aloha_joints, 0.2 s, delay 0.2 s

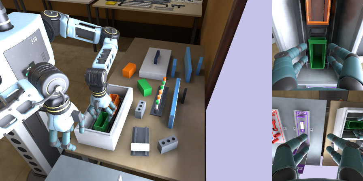R joints 90 67 -74 125 99 -103 -31, 381 -241 257, 0 0 -100, 0 100 0, 45, tips 19 -31 131, 19 30 131, -19 30 131, -19 -30 131. L joints 73 19 -89 106 -107 90 84, 376 -3 89, 0 0 -100, 100 -3 0, 51, tips 19 34 131, 19 -34 131, -19 -34 131, -19 34 131. Torso joints 709. Base. Camera 641 -516 735, -16 73 -66, 98 21 0
[1.269, 0.340, -1.550, 1.846, -1.866, 1.566, 1.470, 0.46, 0.019, 0.034, 0.131, 0.019, -0.034, 0.131, -0.019, -0.034, 0.131, -0.019, 0.034, 0.131, 1.569, 1.171, -1.289, 2.180, 1.733, -1.800, -0.544, 0.41, 0.019, -0.031, 0.131, 0.019, 0.030, 0.131, -0.019, 0.030, 0.131, -0.019, -0.030, 0.131, 0.709, 0.000, 0.000, 0.000]

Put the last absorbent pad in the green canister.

[1.391, 0.426, -1.407, 1.919, -1.694, 1.705, 1.439, 0.46, 0.019, 0.034, 0.131, 0.019, -0.034, 0.131, -0.019, -0.034, 0.131, -0.019, 0.034, 0.131, 1.572, 0.929, -1.317, 1.962, 1.672, -1.807, -0.549, 0.41, 0.019, -0.031, 0.131, 0.019, 0.031, 0.131, -0.019, 0.031, 0.131, -0.019, -0.031, 0.131, 0.709, 0.000, 0.000, 0.000]
